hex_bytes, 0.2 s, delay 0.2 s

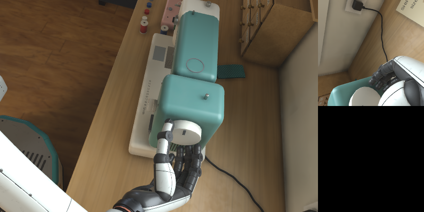R 140 572 268, 24 -10 97, 64 76 -8, 100, tips 21 6 177, 30 127 178, 6 127 178, -17 127 173, -39 130 154. Camera 797, 13 84 52, 99 -15 0

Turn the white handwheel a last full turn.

80080B806721884C21458800800800800800800800800800800800800800800800
